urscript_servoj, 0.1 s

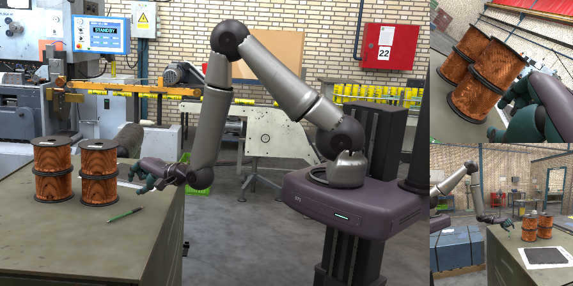R joints 54 53 2 118 26 -71 -5, 331 -479 1123, 15 -64 -75, 16 -73 66, 17, tips 15 24 124, 15 69 126, 6 43 74, -10 40 66, -21 39 60. Torso joints 923. Camera 932 505 1564, -65 -71 -26, -74 67 6
servoj([0.9425, 0.9231, 0.0355, 2.0556, 0.4538, -1.2336, -0.0944])
rq_move(210)
set_thumb([0.015, 0.024, 0.124])
set_index([0.015, 0.069, 0.126])
set_middle([0.006, 0.043, 0.074])
set_ring([-0.010, 0.040, 0.066])
set_little([-0.021, 0.039, 0.060])
set_torso([0.923])

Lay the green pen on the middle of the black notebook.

servoj([0.8141, 0.9324, 0.0312, 1.9904, 0.7199, -1.2210, -0.3789])
rq_move(209)
